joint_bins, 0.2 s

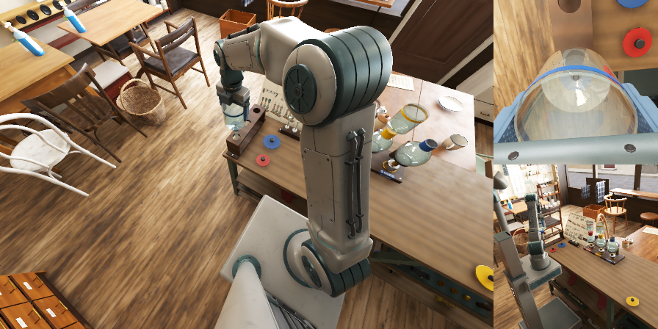R joints -54 32 5 86 -3 62 60, 364 473 1029, 1 0 -100, 0 -100 0, 93. Torso joints 529. Base. Camera -23 183 1520, 39 23 -89, 52 -86 0

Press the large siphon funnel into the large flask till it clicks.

130 116 128 129 129 139 126 191 128 128 128 128
